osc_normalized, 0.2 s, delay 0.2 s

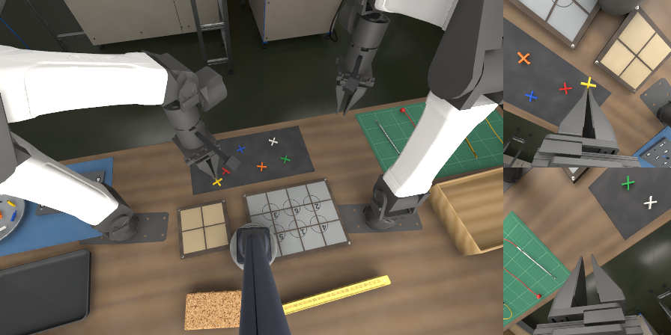R 306 -233 99, -22 6 -97, 31 95 -2, 15. L 161 86 55, -19 -10 -98, -56 83 2, 2. Camera -78 7 571, 45 -2 -89, -4 -100 0

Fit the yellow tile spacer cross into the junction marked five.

[0.000, 0.000, 0.000, 0.000, 0.000, 0.000, 0.60, -0.051, -0.276, 0.002, 0.081, -0.060, -0.171, 1.00]
